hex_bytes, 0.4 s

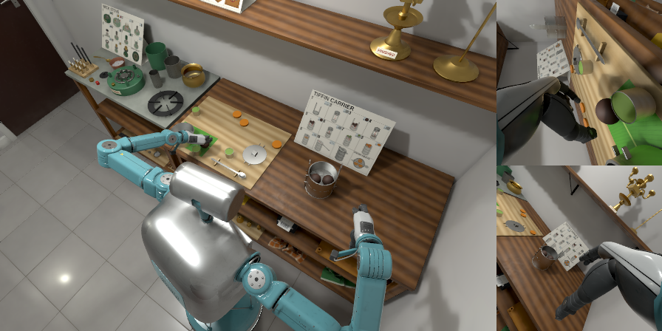R 286 879 349, 7 97 25, 24 -26 93, 96, tips 15 -12 123, 21 106 124, 4 106 125. L -292 1204 996, 16 67 72, -98 0 22, 41, tips 15 -8 124, 15 -85 125, 6 -43 74. Base. Camera 1296, -4 83 56, 100 5 0

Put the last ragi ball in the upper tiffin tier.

8008008008008008000008008008008008008008008008007FF8158147F17FA7F2918800800800800800800800800800800800800
